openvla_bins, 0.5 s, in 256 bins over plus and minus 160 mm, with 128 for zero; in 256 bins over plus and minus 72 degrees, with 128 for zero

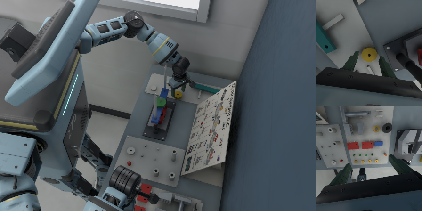R -93 334 901, -1 58 81, -9 81 -58, 110. L 112 -75 1465, 0 58 81, -82 46 -33, 60. Base. Camera 1182, 1 -58 -81

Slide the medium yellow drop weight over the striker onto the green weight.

128 128 128 128 128 128 255 128 136 140 128 128 128 138 128 128 128
